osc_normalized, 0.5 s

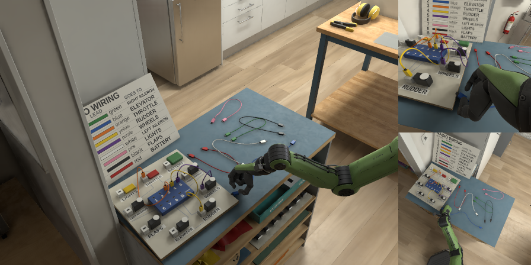R 627 -265 903, 32 33 -89, 54 -84 -12, 8, tips 18 30 107, 18 64 108, 6 43 74, -10 40 66. Base. Camera 764 593 1941, -1 -75 -66, -100 5 -4

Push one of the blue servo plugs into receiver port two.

[0.008, 0.011, -0.108, 0.023, 0.001, -0.008, 0.84, 0.000, 0.000, 0.000, 0.000, 0.000, 0.000, 0.000, 0.000, 0.000, 0.000, 0.000, 0.000, 0.000, 0.000, 0.000]
